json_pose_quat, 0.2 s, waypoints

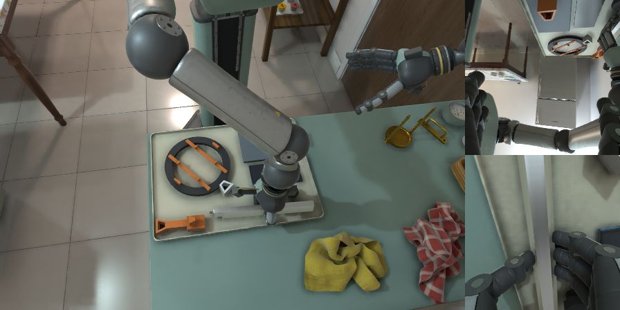R 598 -78 22, 0 0 -100, -98 19 0, 17, tips 0 -16 142, 23 19 145, 0 19 146, -23 19 146. L 442 173 278, -30 -79 -53, 93 -36 0, 126, tips 0 76 145, 23 -74 147, 0 -74 147, -23 -74 147. Base. Camera 827 -274 806, -46 17 -87, 28 96 4
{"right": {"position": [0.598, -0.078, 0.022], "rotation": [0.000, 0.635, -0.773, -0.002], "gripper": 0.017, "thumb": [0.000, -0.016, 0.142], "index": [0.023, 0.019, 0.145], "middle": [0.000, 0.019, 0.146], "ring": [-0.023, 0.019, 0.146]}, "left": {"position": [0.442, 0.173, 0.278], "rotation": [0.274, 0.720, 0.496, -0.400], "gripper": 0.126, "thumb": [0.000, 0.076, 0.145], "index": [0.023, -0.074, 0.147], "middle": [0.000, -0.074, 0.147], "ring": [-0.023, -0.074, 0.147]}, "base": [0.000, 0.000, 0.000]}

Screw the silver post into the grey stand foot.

{"right": {"position": [0.599, -0.078, 0.031], "rotation": [0.001, 0.635, -0.772, -0.001], "gripper": 0.003, "thumb": [0.000, 0.008, 0.130], "index": [0.023, 0.005, 0.140], "middle": [0.000, 0.004, 0.140], "ring": [-0.023, 0.003, 0.140]}, "left": {"position": [0.441, 0.173, 0.278]}, "base": [-0.001, 0.000, 0.000]}
